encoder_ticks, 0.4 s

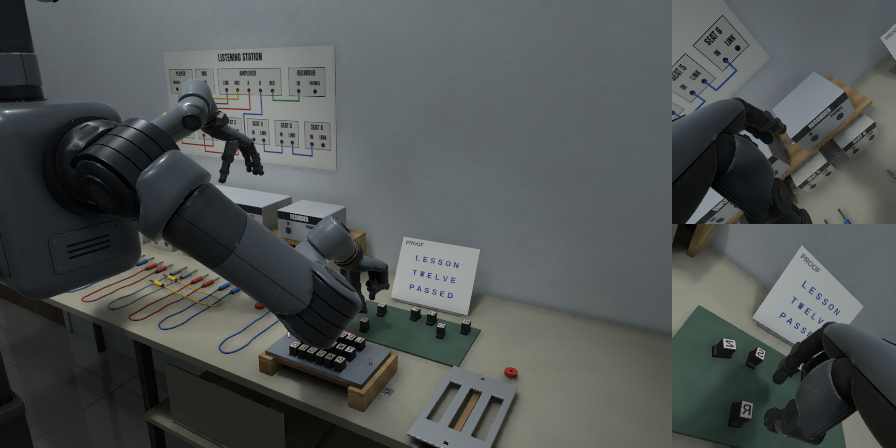R joints 26 45 -50 98 9 -65 65, 615 -209 91, 7 -9 -99, 99 -13 8, 14, tips 16 25 124, 25 67 125, 6 44 75, -13 40 66. L joints 40 46 -27 121 38 -98 51, 583 168 346, 0 0 -100, -100 0 0, 96, tips 17 13 122, 29 -106 123, 6 -107 125, -18 -107 121. Torso joints 725. Base. Camera -225 -776 607, 75 59 -31, 61 -79 -1
2347,2556,1481,3168,2149,1311,2793,14,16,25,124,25,67,125,6,44,75,-13,40,66,2499,2572,1740,3423,2482,938,2625,96,17,13,122,29,-106,123,6,-107,125,-18,-107,121,725,0,0,2048

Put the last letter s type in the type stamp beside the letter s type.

2469,2415,1482,2892,2228,1371,2778,14,16,25,124,25,67,125,6,44,74,-13,40,65,2498,2573,1740,3425,2482,937,2626,96,17,13,122,29,-106,123,6,-107,125,-18,-107,121,725,0,0,2048
